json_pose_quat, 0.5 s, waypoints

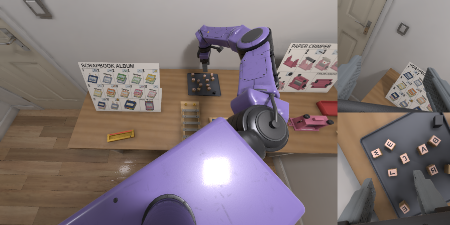R 498 -590 916, -26 -20 -95, -62 78 0, 59. L 332 435 1260, 96 -27 -7, -23 -92 32, 94. Base. Head -33 64. Camera 103 -34 1528, 36 -24 -90, -54 -84 0
{"right": {"position": [0.498, -0.590, 0.916], "rotation": [0.157, 0.326, -0.931, 0.052], "gripper": 0.059}, "left": {"position": [0.332, 0.435, 1.260], "rotation": [0.200, 0.732, 0.019, 0.651], "gripper": 0.094}, "base": [0.000, 0.000, 0.000], "head": [-0.576, 1.122]}

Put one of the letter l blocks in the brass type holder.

{"right": {"position": [0.497, -0.593, 0.895], "rotation": [0.167, 0.314, -0.933, 0.056]}, "left": {"position": [0.331, 0.436, 1.260], "rotation": [0.200, 0.731, 0.019, 0.652]}, "head": [-0.573, 1.121]}
